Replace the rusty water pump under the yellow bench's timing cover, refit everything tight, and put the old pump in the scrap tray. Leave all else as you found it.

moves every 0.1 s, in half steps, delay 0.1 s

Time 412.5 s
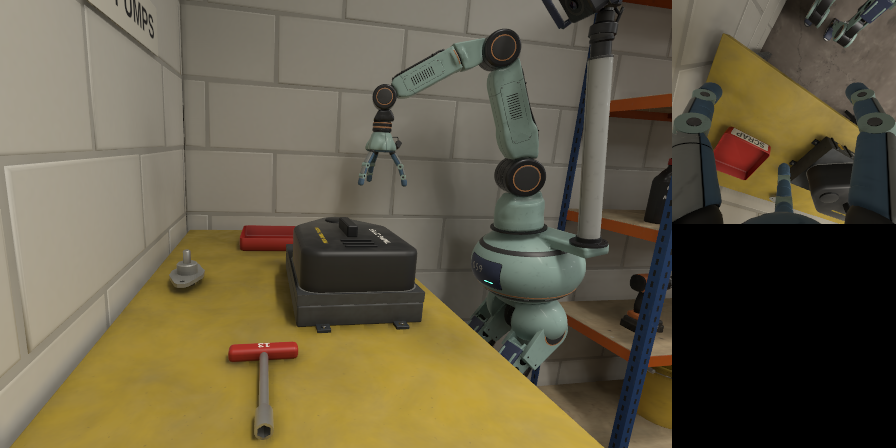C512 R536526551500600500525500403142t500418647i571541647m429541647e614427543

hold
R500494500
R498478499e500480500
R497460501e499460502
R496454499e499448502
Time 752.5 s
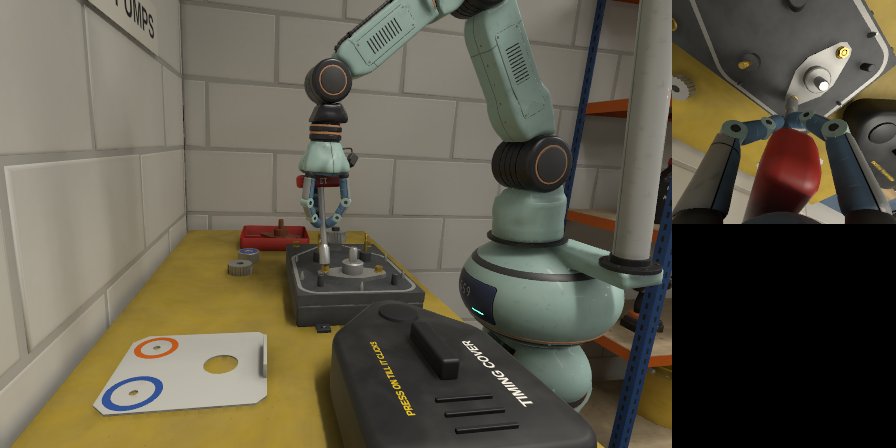C512 R495536427500600500557500418005t500491645i511505645m490504645e562422446

R494500484500394500500t501508496
R498498489499436502500t501508496
R501498496499476502500t501508496i473490481
Rt501508496m524499487
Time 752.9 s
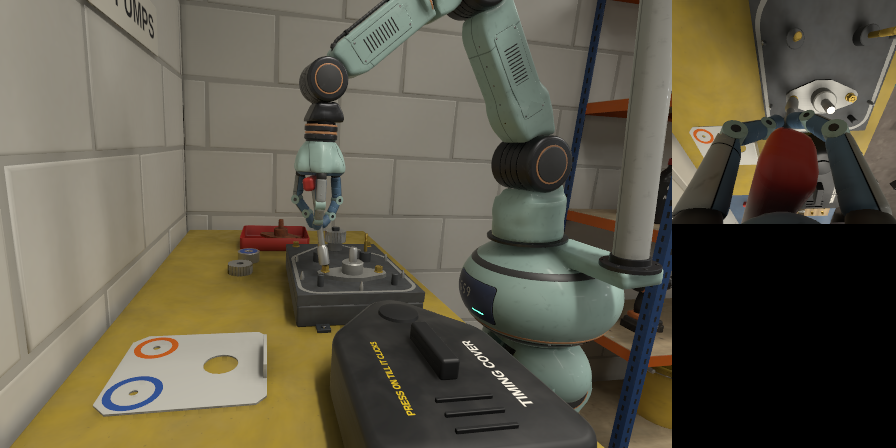C512 R494536424500600500594500466005t500492645i511506645m490504645e562423445

Rt501508496
Rt502508496
R503500499t502508496i473490481
Rt502507496
R503500499t502507496
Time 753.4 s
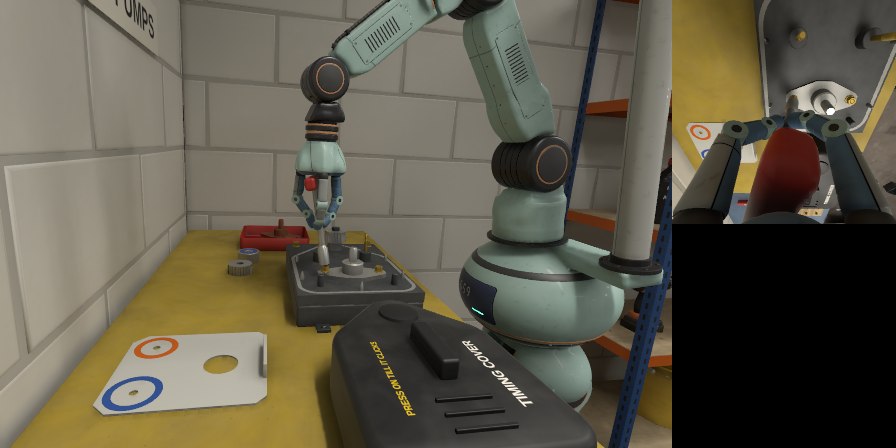C512 R494536424500600500594500467005t500492645i511506645m490504645e562423445

R502502501t502507496
R500504500t502507496
R500506500t502507496
R500506500t502507496
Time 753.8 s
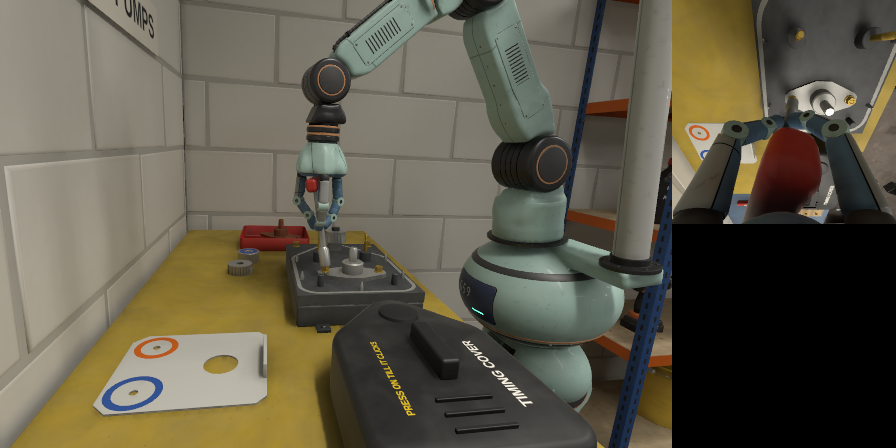C512 R495537424500600500594500466005t500492645i511506645m490504645e561423445

R500506500t502507496i473491481
R500506500501500498500t502507496
Rt502507496
Rt502507496
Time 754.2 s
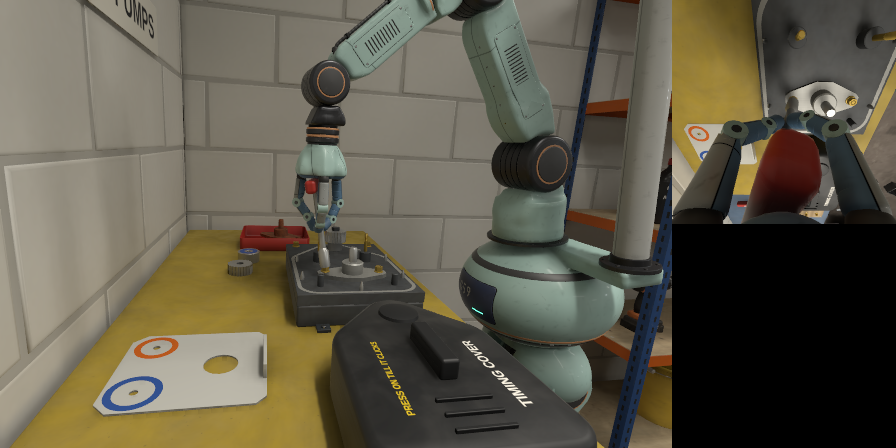C512 R494537424500600501594500466005t500492645i511506645m490504645e561423445

Rt502507496
Rt502507496
R503496499t502507496
R503488499t502507496
R500488500t502507496
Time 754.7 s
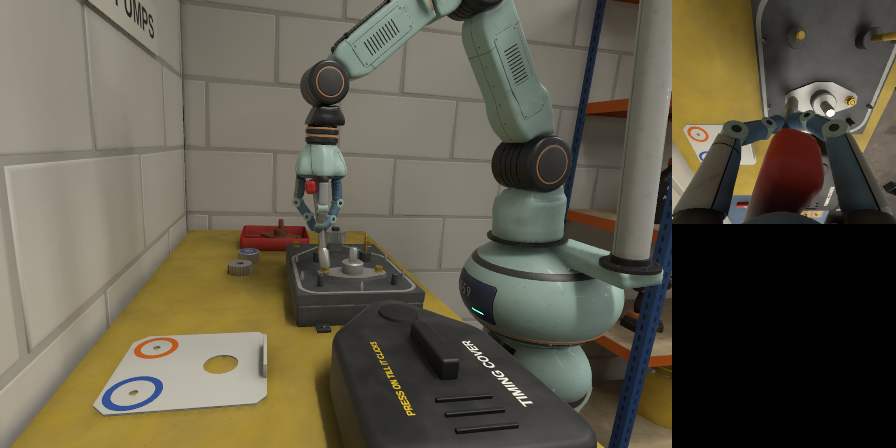C512 R495537424501600501594500466005t500492645i511506645m490504645e562423445

Rt502507496
Rt502507496
Rt502507496
Rt502507496
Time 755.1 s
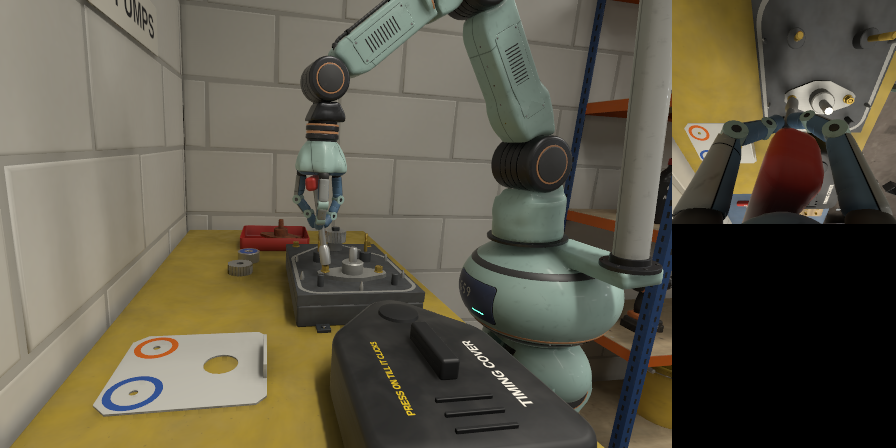C512 R495536424501600501594500466005t500492645i511506645m490504645e562423445

R500502500t502506496i472491481
R500504500t502506496
R500506500t502506497
R500506500t502506497
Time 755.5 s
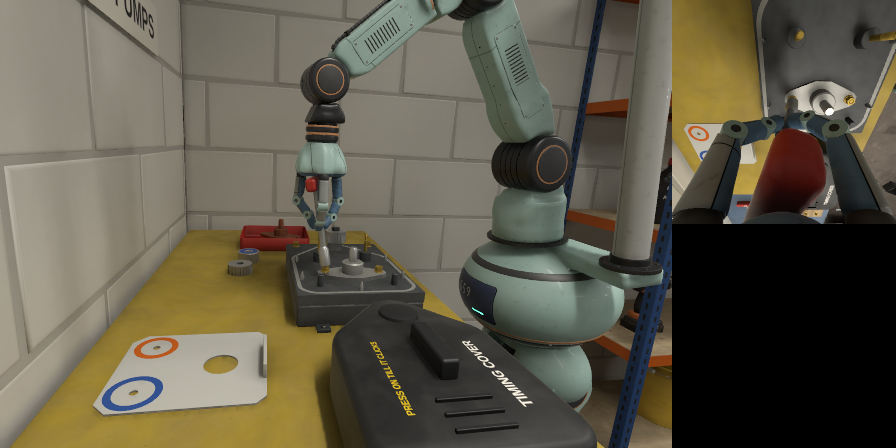C512 R495537424501600501594500466005t500492645i511506645m490504645e561423445

R500508500t502506497
R500506500t502507497
R500506500t502506497
Rt502506497
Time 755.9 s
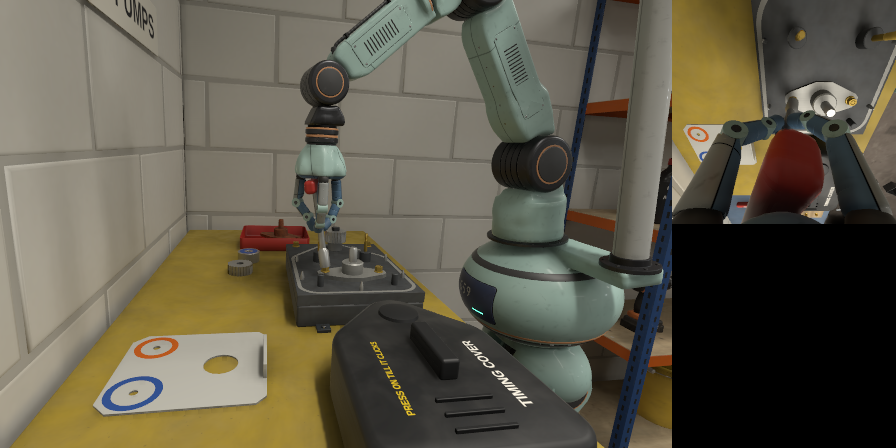C512 R494537424501600501594500466005t500492645i511506645m490504645e561423445

Rt502506496
Rt502506496
R502504501t502506497
R502490501t502506497
R503474499t502506497
R501462498t502506497m524498487
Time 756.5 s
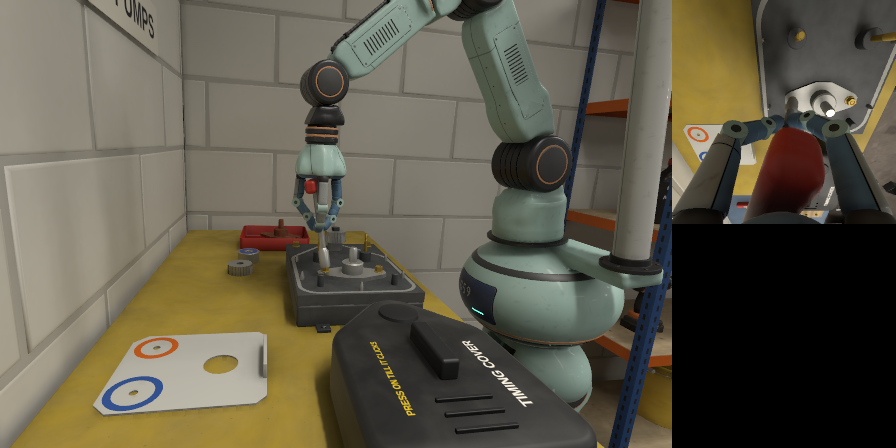C512 R495536425501600501594499466005t500492645i511506645m490504645e562422445

R500458500t502506497
R500460500t502506497
R500464500t502506497
R500478500t502506496
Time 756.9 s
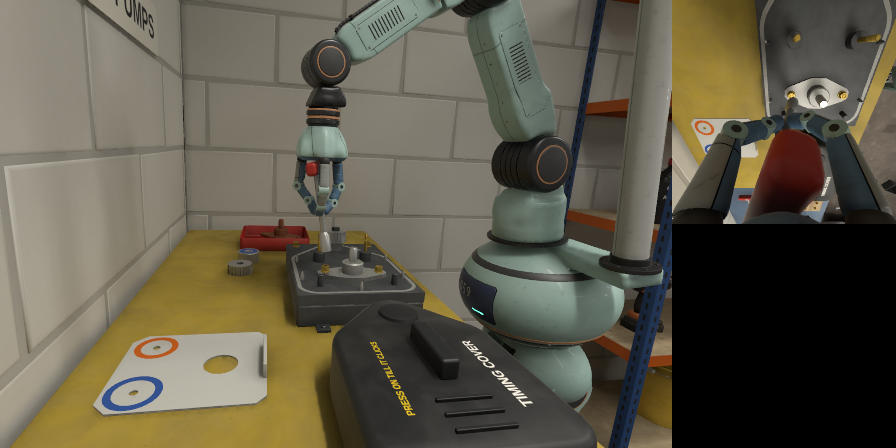C512 R495527424500600501594500466005t500492645i511506645m490504645e566420447

Rt502506496
Rt502506497
Rt502506497
R500500500t502506497
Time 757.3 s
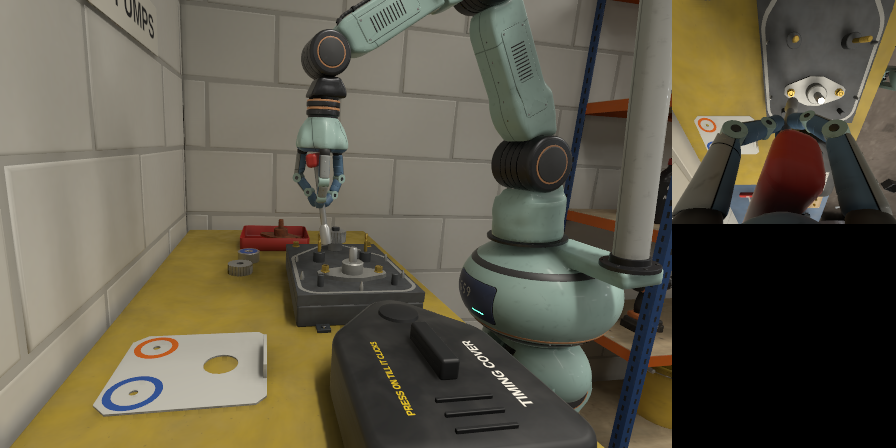C512 R495526424501600501594500466005t500492645i511506645m490504645e566420447

R500512500500506500500t502506497
R500526500500514500500t502506497
R500534500500516500500t502506497
R500534500499516502500t502506496m524498486
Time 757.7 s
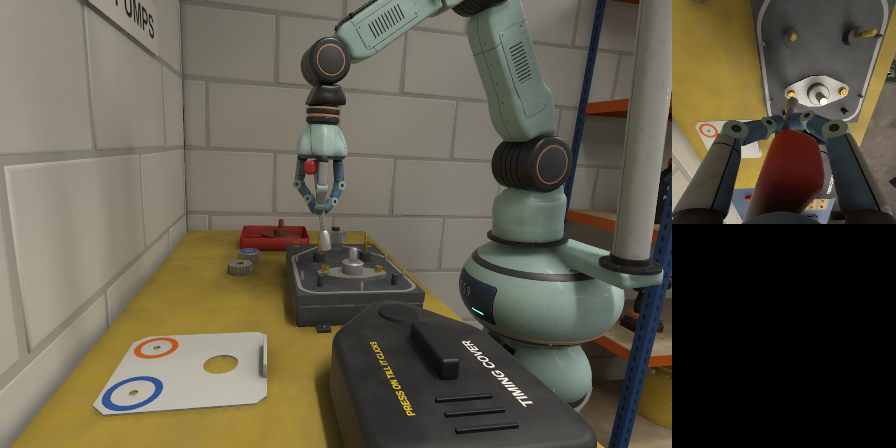C512 R495531424501600501591499459005t500492645i511506645m490504645e564421446

R500530500499516502500t502506496
R502526501500514500500t502506496
R500520500t502506497
R500512500t502506497i472491480
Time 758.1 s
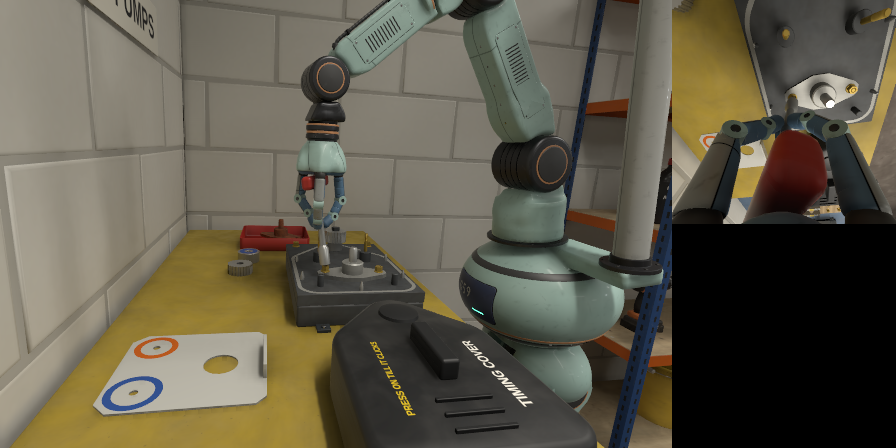C512 R495536424501600500587500451005t500492645i511506645m490504645e562423445

R500508500t502506497
R500510500t502506497
Rt502506497
Rt502506497i472491481
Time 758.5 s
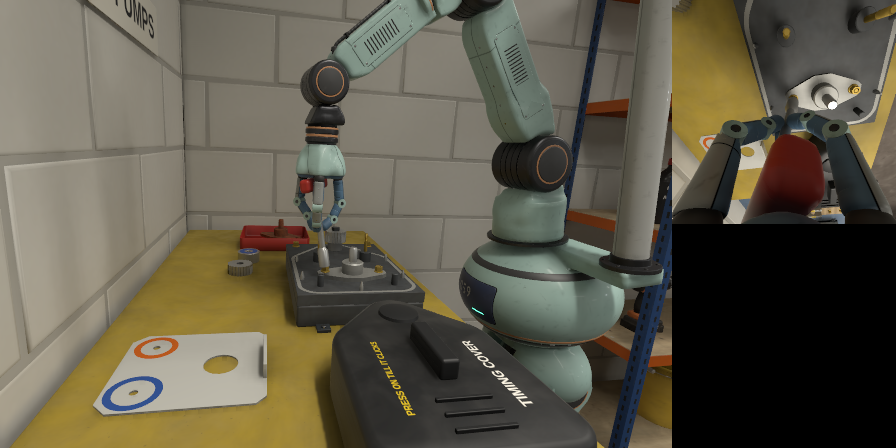C512 R494537424500600500587500451005t500492645i511506644m490503644e561423445

Rt502506497
Rt502506497
R502506501t502506497
R502492501t502506497
R502478501t502506497
R500462500t502506497
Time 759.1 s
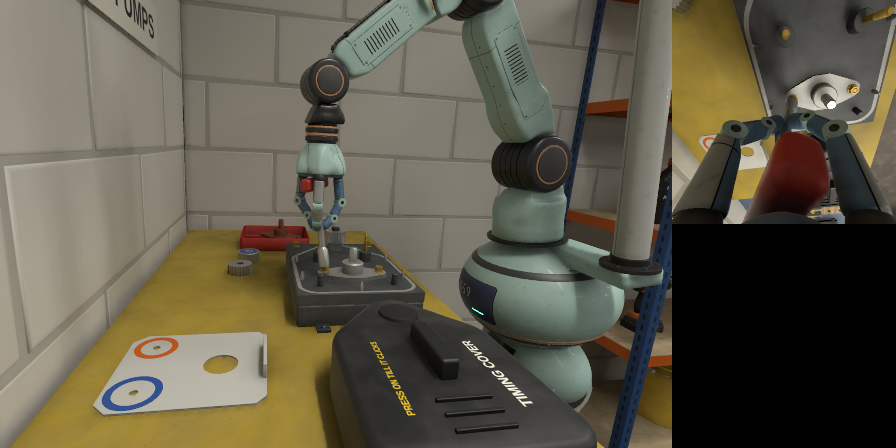C512 R495535424501600500587500451005t500492645i511506645m490504644e562423445

R500456500t502506497
R501458498t502506497
R500464500t502506497
R500478500t502506497
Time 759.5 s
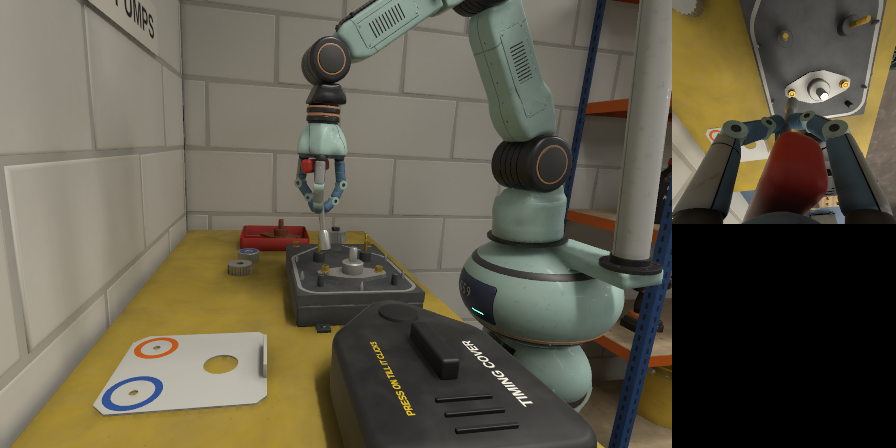C512 R494527424500600500587500451005t500492645i511506645m490504644e566420447

Rt502506497
Rt502506497
Rt502506497
R500502500500502500500t502506497
R502512501t502506497
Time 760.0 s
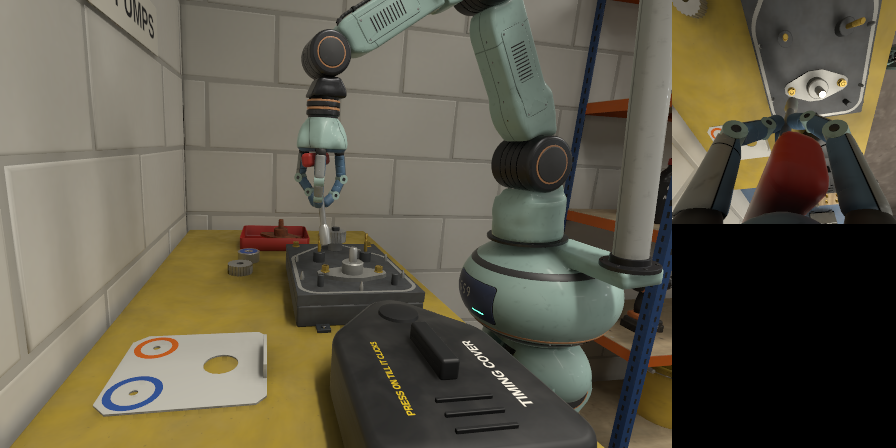C512 R495526424500600500587500451005t500492645i511506645m490504644e566420447

R502526501500502500500t502506497
R501534503500502500500t502506497
R499534502500502500500t502506497
R502530501500502500500t502506497
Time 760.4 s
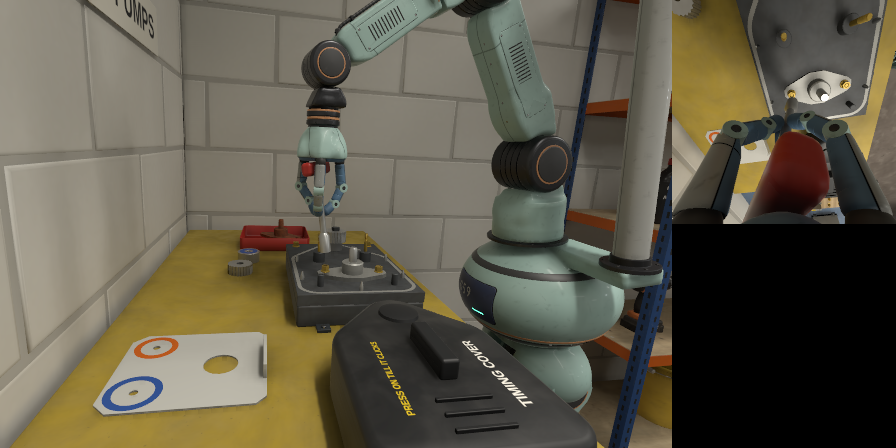C512 R495532425501600500586500449005t500492645i511506645m490504644e563422446

R502528501t502506497
R502520501500502500500t502506497
R500510500t502506497
R500506500t502506497
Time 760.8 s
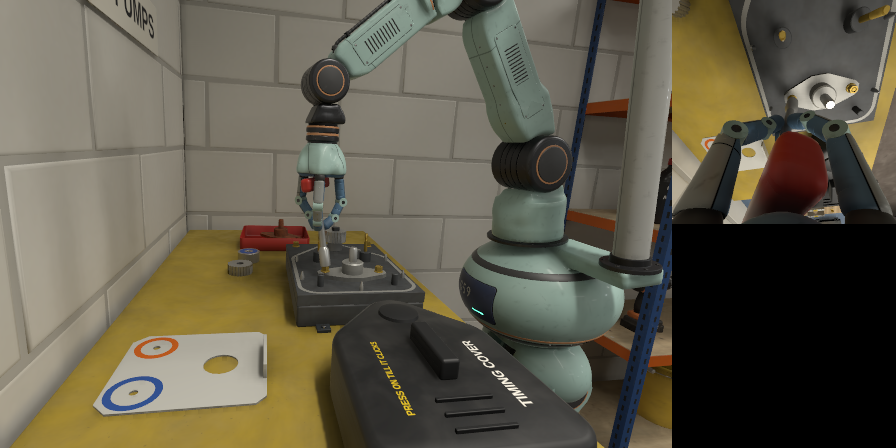C512 R495537425501600500585499448005t500492645i511507645m490504644e561423445

R500508500t502506497
Rt502506497
Rt502506497
Rt502506497
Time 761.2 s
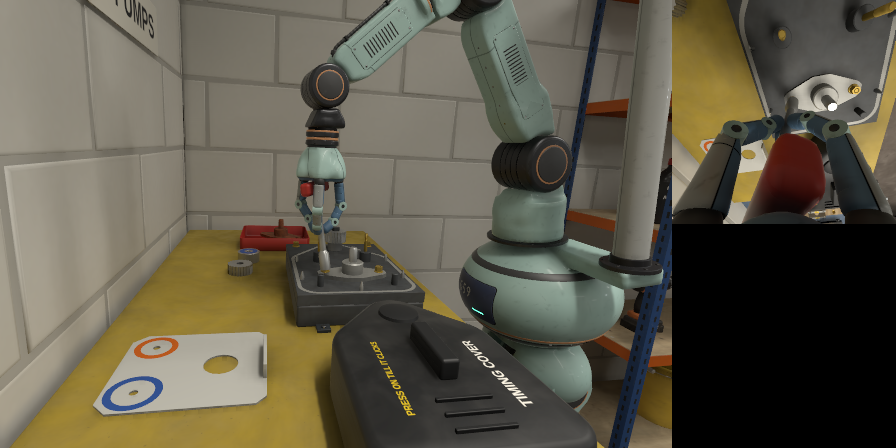C512 R495538425501600500585499448005t500492645i511506645m490504645e561423445

Rt502506497
R500500500500508500500t502506497
R506500499500548500500t502506497
R511500498500590500500t502506497
R514500497500610500500t502506497
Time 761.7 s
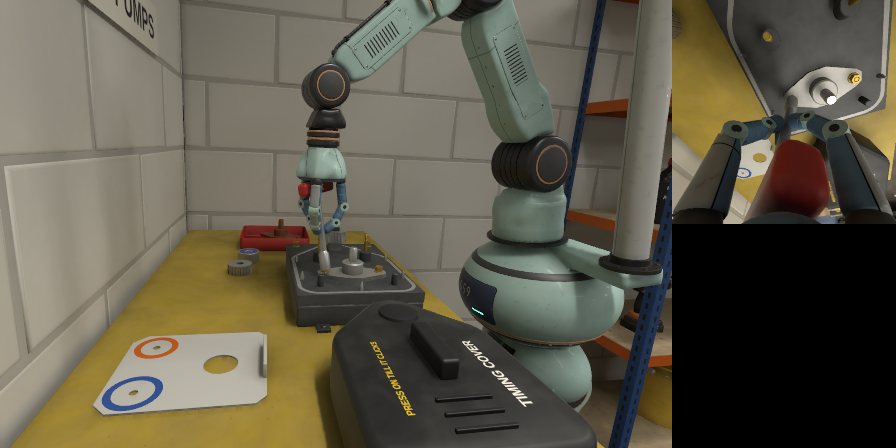C512 R496539425501600500562500422005t500492645i511506645m490503644e561423445

R512500496500616500500t502506497
R511500495499614502500t502506497
R511500495499614502500t502506497m524500487
R506500495497616501500t502506496i473489480
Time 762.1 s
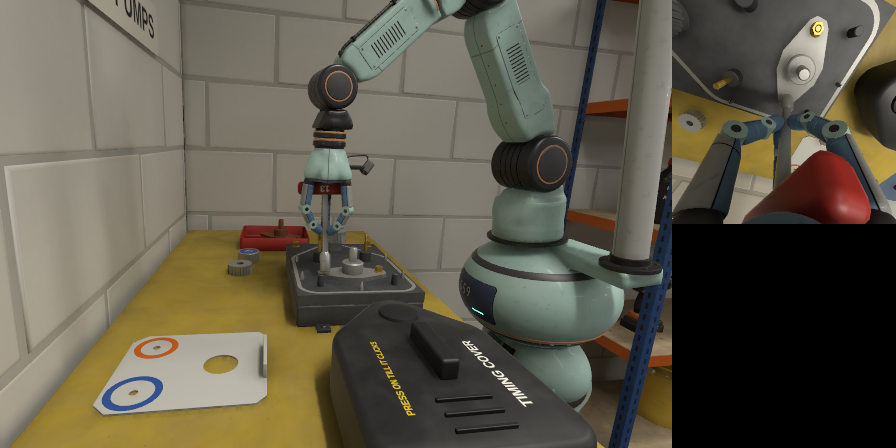C512 R498539425500600501480501402005t500491645i509507645m489501644e563422445

R503500495497614501500t502507496
R501500496497614501500t502507496m525502487
R498500496497612501500t502507496
R498498496497614501500t502507497i474489481
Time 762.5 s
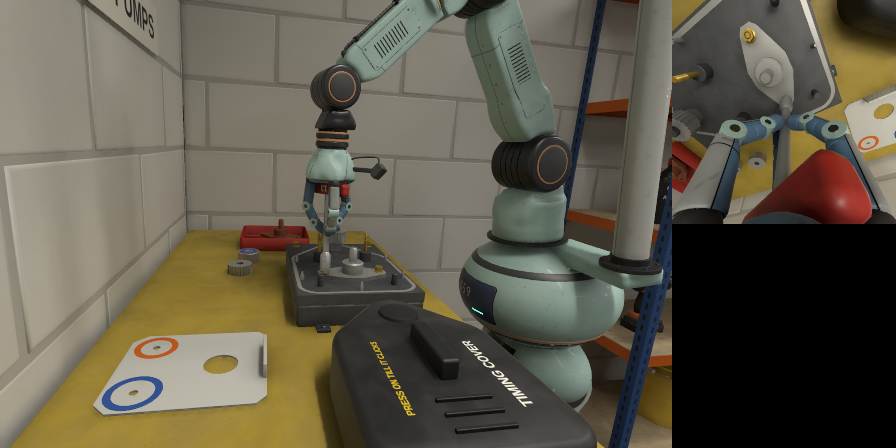C512 R499539424501600502413501451005t500491645i509507644m488501644e563422445

R498498496496616502500t502507496i475489481
R497500498496616502500t502507497
R497498498498616503500t502508496i474489480
R494498498499614502500t502508496
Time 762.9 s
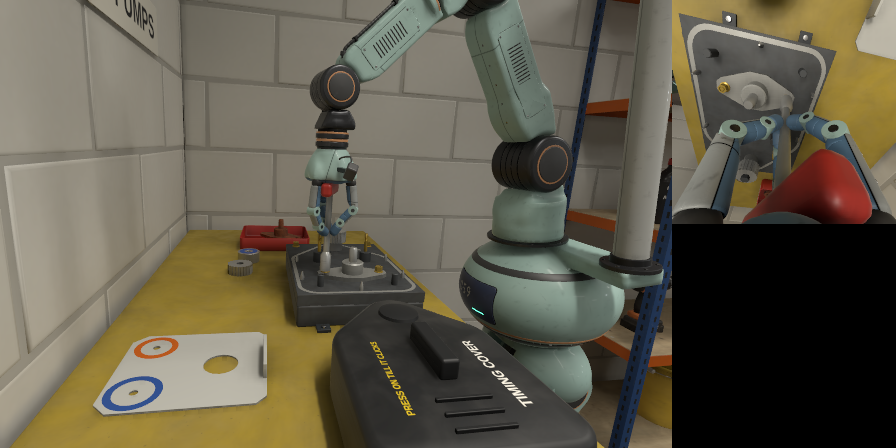C512 R500539424501600501406501535005t500491645i509506644m488501644e563422445

R494498498499614502500t502508496i475489481
R494498501501614503500t502508496
R496498502501614503500t502508496i474488480
R496500502501614503500t502508496
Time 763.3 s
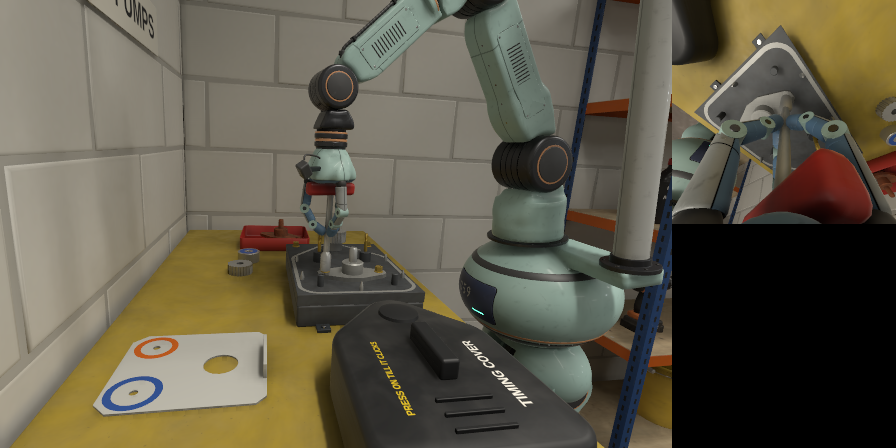C512 R499539423502600500466501594005t500491645i509506644m488501644e563422445

R496500502502614504500t502508496i475488480
R498498503503614502500t502508496i475488481
R498498503502616501500t502508496
R497498505502614501500t502508496m525503487
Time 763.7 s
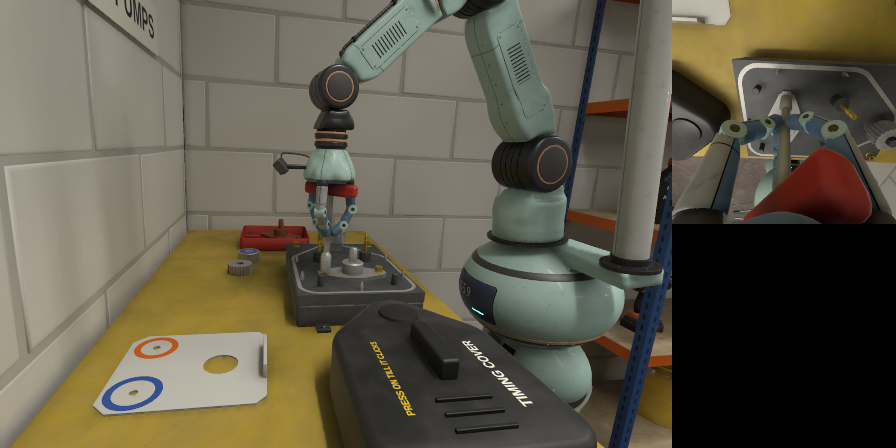C512 R499539423501600499550500586005t500491645i509506644m488501644e563422445

R499498504502602501500t502508496
R501492503503548499500t501508496i475488480
R502486504503490499500t501508496i475488481
R502482504503474499500t501508496
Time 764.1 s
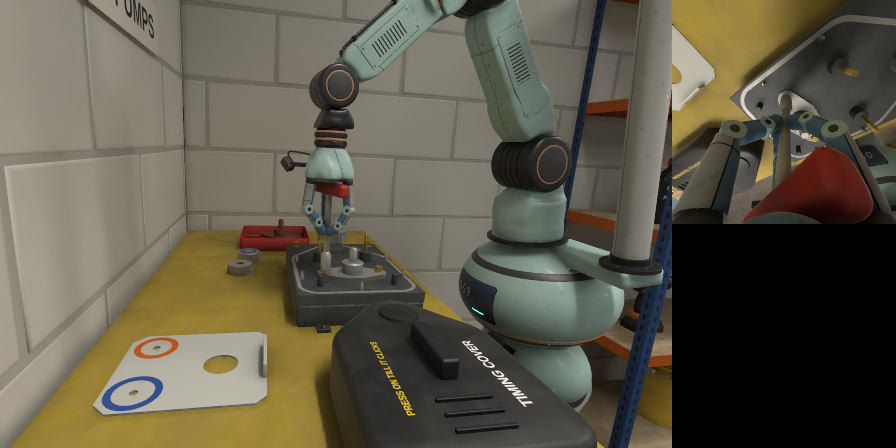C512 R498538423500600499581500559005t500491645i509506644m489501644e563422445

R502484501503472499500t501508496
R499490487503442499500t501508496i476488482
R498496474503406499500t501508496i475488481m525501487
R505498482501390498500t501508496
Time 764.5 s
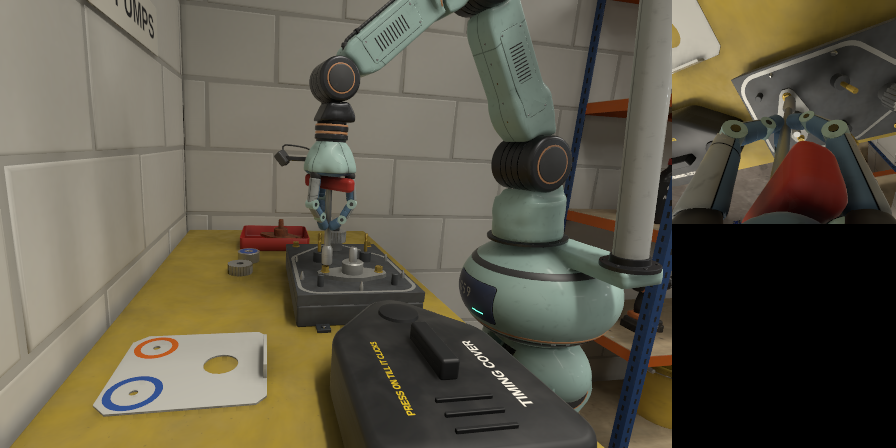C512 R498536421500600501545499589005t500492645i510506645m489503644e564422445

R512498494500386500500t501507496
R514498505500386500500t501507496
R513498509500386500500t501507496
R512500511498386499500t501507496
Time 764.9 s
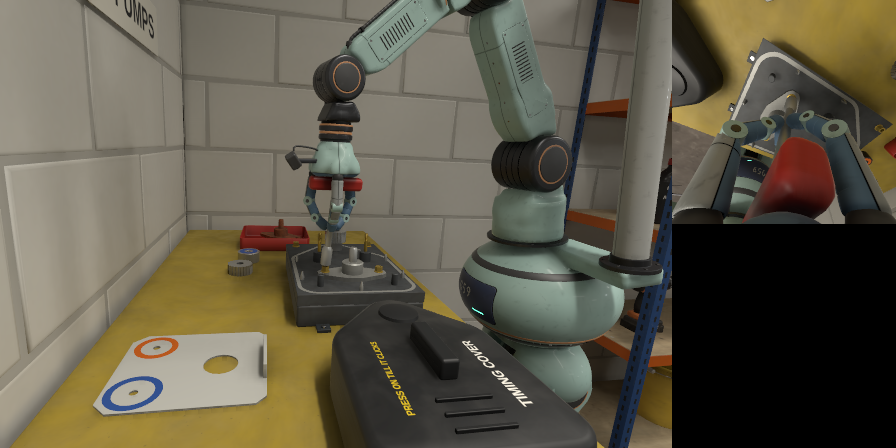C512 R501536421500600501461499592005t500492645i511506645m489503645e566421445

R509500511498386499500t501507496
R507498515500388500500t501507496
R503498517500386500500t501507496
R499500516501386498500t501507496
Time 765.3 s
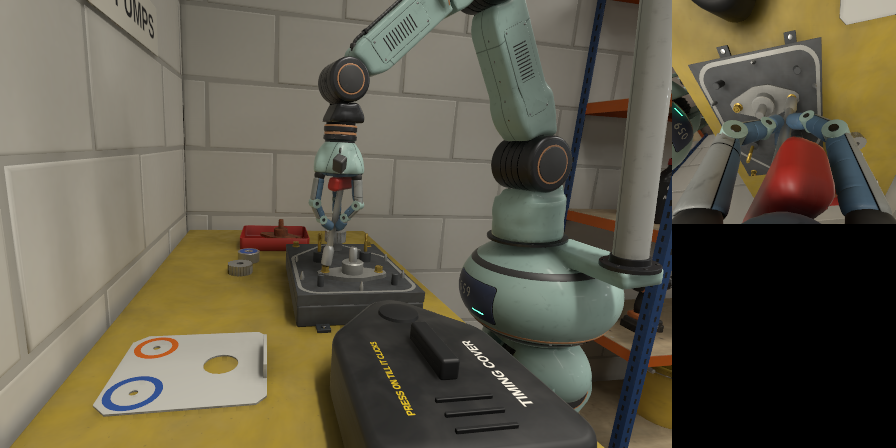C512 R503536424500600500405500530005t500492645i511506645m489503645e567420446

R495500514501386498500t501507496
R494498513500386500500t501507496
R491498513500388500500t501507496
R489498509500386500500t501507496
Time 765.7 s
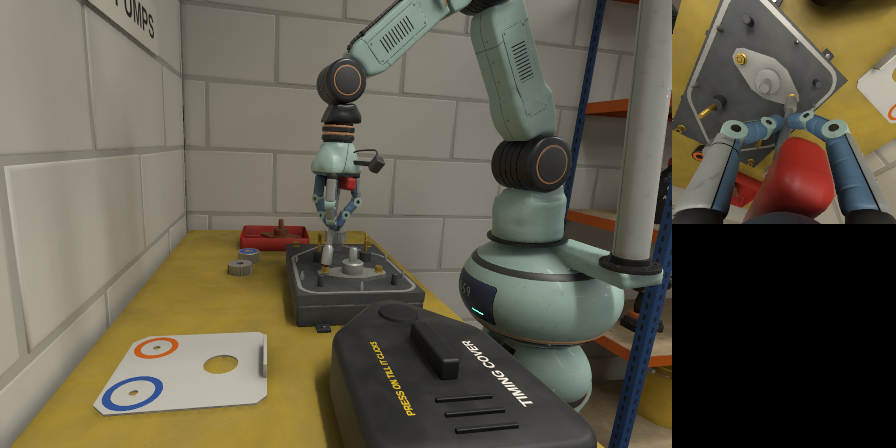C512 R501536427501600500415501447005t500492645i511506645m489503645e567420447

R487500505500386500500t501507496
R485500504500386500500t501507496
R484498501500386500500t501507496
R485498497502386501500t501507496
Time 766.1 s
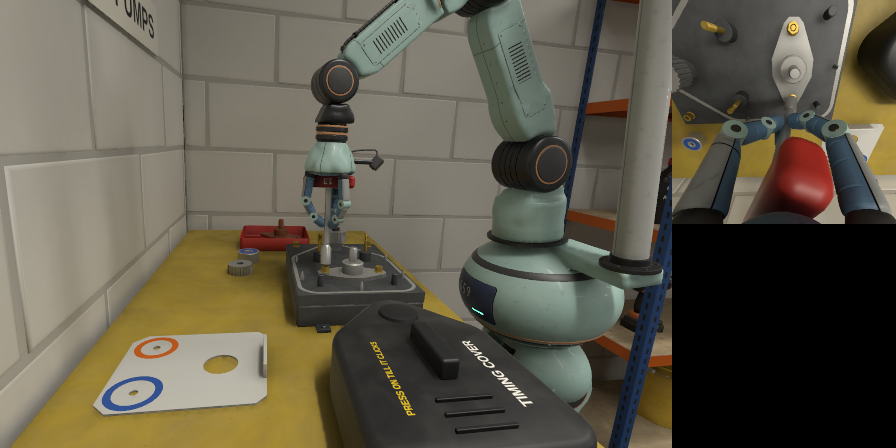C512 R498536428501600500485500401005t500492645i511506645m489503645e564421447

R487500494502386501500t502507496
R488500492500386500500t502507496
R489498488500386500500t502507496
R492498487500384500500t502507496
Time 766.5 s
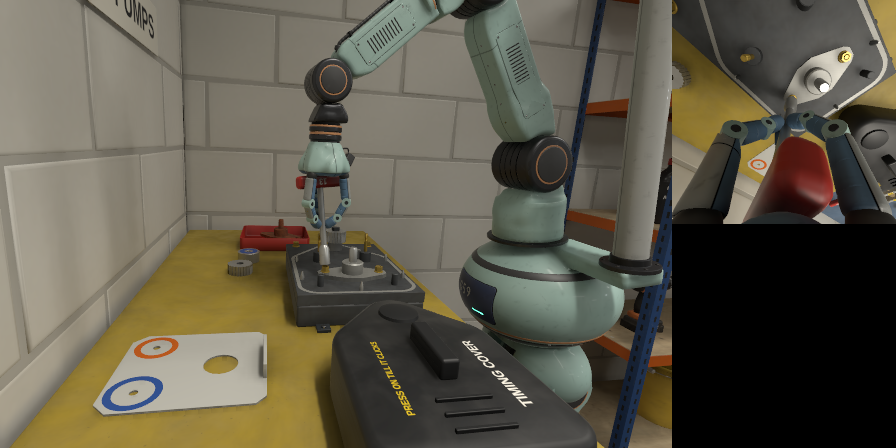C512 R495536426500600501566500424005t500492645i511506645m489503645e562422446

R496500488500394500500t502507496
R498498492500436500500t502507496
R501498496499476502500t502507496
Rt502507496
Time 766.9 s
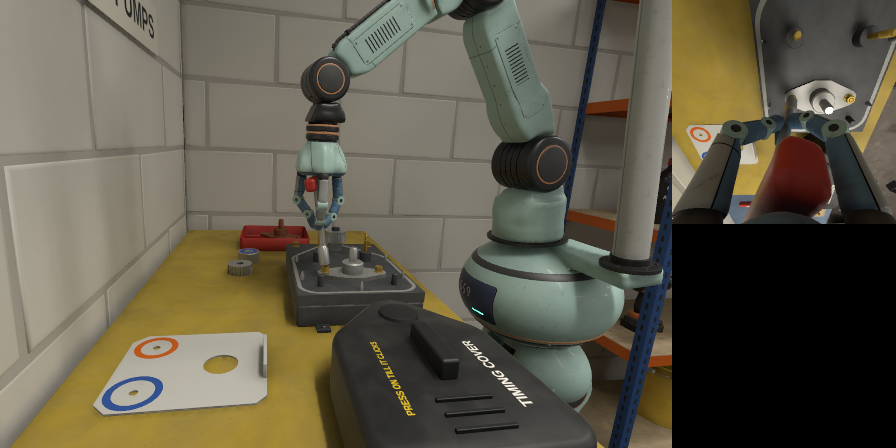C512 R495536424500600500594500466005t500491645i511506645m489503645e562423445

R500498500t502507496
Rt502507497i474489481
R502500501t502507497
R503502499t502507496
R503502499t502507496
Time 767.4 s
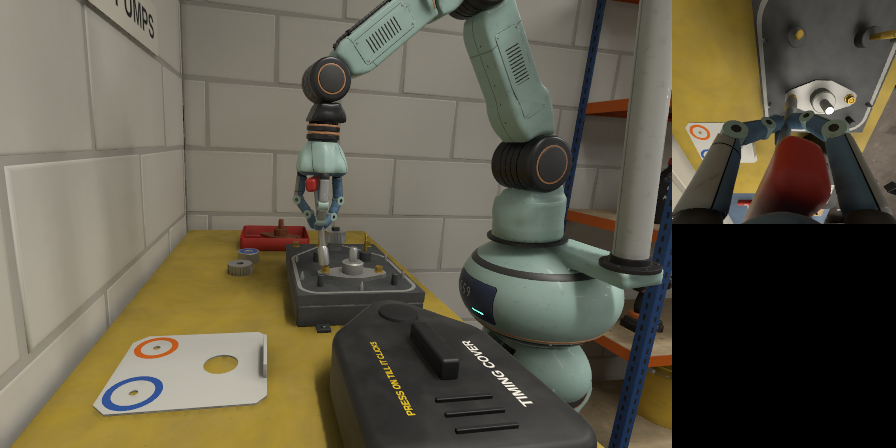C512 R495536424500600500594500466005t500492645i511506645m489503645e562422445

R503504499501500498500t502507496
R500504500t502507496
R500506500t502507496
R500508500t502507496
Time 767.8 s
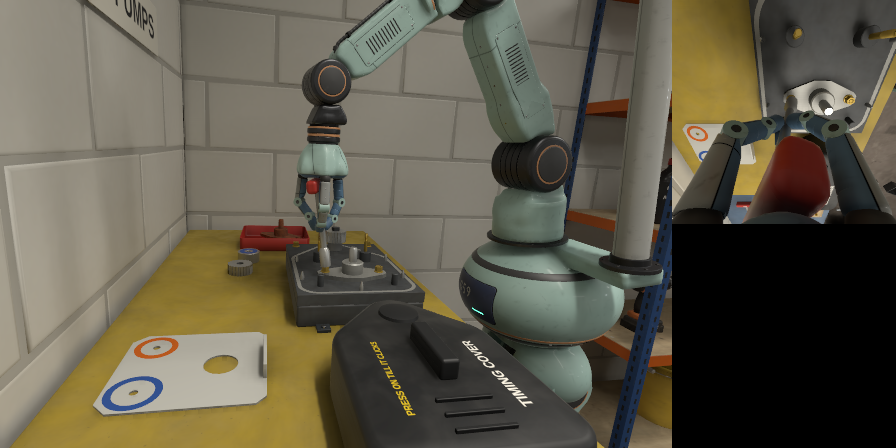C512 R495537424501600501594500466005t500492645i511506645m489504645e561423445

R500510500t502507496
Rt502507496
R500510500t502506497
Rt502506497m525499487
Rt502506497
R501508498t502506497
R501500498t502506497
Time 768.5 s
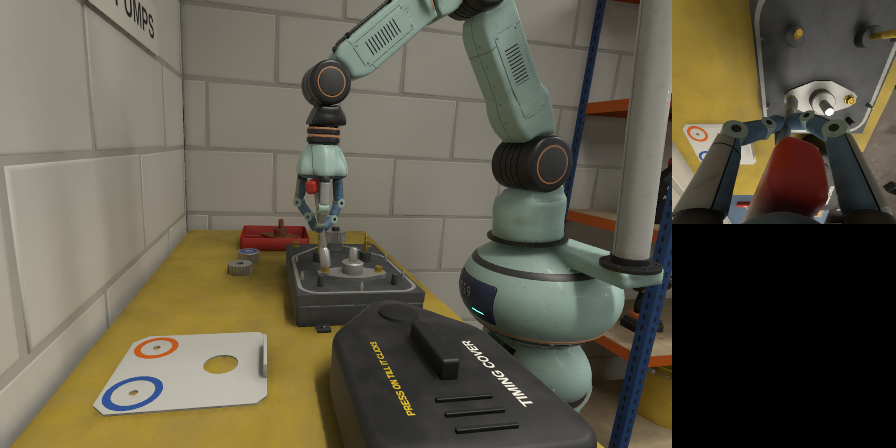C512 R495537424501600501594500466005t500492645i511506644m490503644e561423445

R500494500t502507497
R500494500t502507496i474490481
R500494500t502507496m525499486
Rt502507496
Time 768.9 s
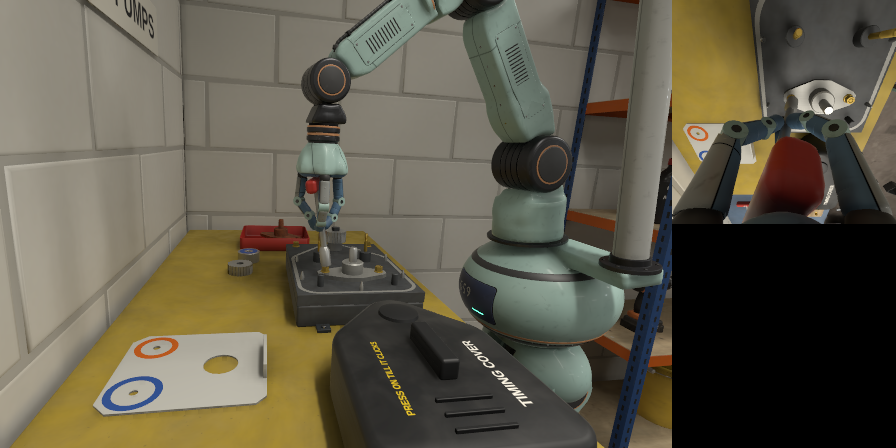C512 R495536424501600501594500466005t500492645i511506645m489504645e562423445

Rt502507496
Rt502506496
R500500500500498500500t502506496
R498500499500494500500t502506496
R498500499t502507497
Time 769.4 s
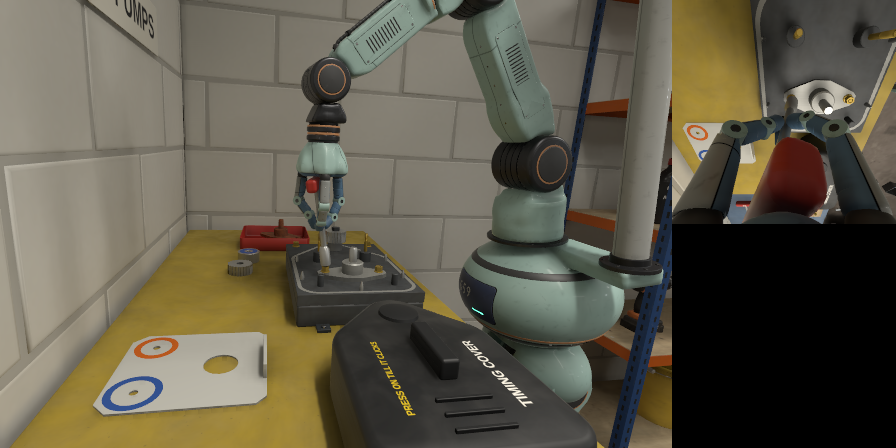C512 R495536424501600501595500468005t500491645i511506644m489504645e562423445

R500502500t502507497
R500504500t502507497
R500506500t502506496
R500508500t502506496
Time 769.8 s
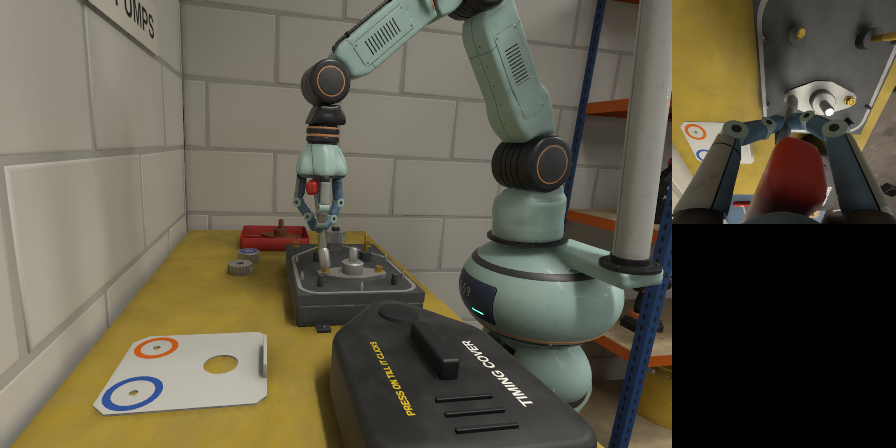C512 R495537424501600501595500469005t500492645i511506645m489504645e561423445

R500508500t502506497
Rt502506497
Rt502506497
Rt502506497
Rt502506497
R502504501t502506497
R502490501t502506497
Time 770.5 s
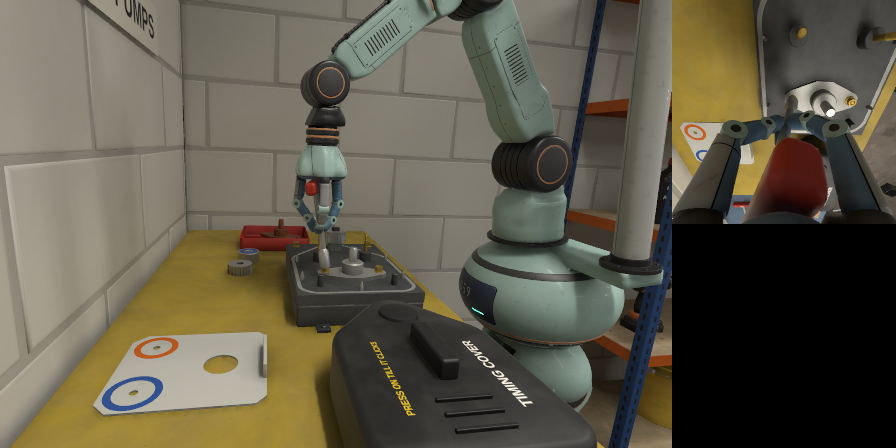C512 R495538424501600501595500469005t500491645i511506644m489503644e561423445

R500474500t502506497
R500462500499500502500t502507496
R500458500t502507496
R500460500t502506496
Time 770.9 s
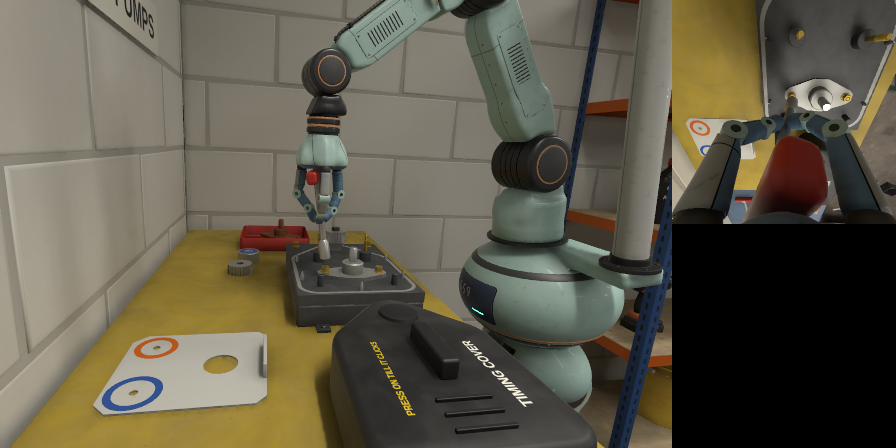C512 R495531424500600500595500469005t500491645i511506644m490503645e564421446

R500464500t502506497
R500478500t502506497i473490482
Rt502506497
Rt502506497
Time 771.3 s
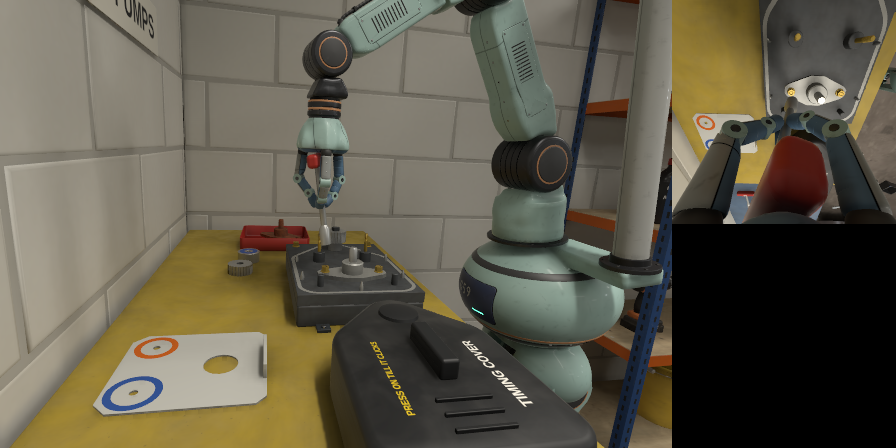C512 R495526424500600500595500469005t500491645i511506645m490503645e567420447

Rt502506497
R502500501500502500500t502506497
R502512501500508500500t502506497
R500526500500514500500t502506497
R500534500500520500500t502506497
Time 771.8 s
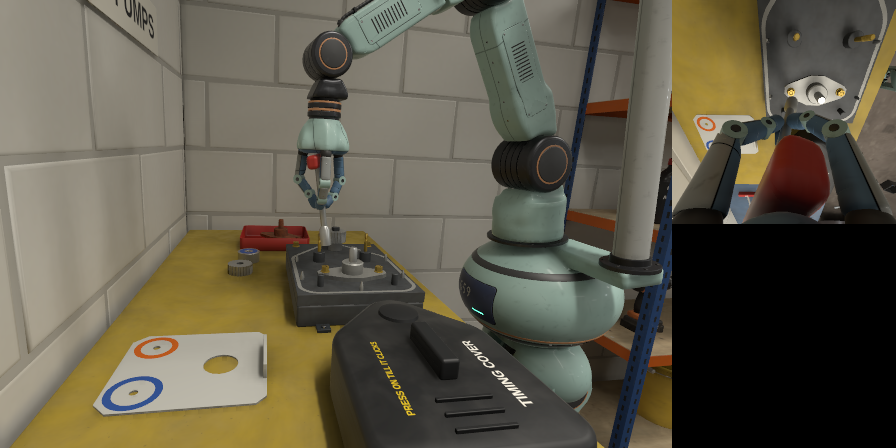C512 R495527424500600500594500466005t500491645i511506645m490503645e566420447

R500534500500522500500t502506497
R502530501500518500500t502506497
R502526501500514500500t502506497
R502520501500508500500t502506497
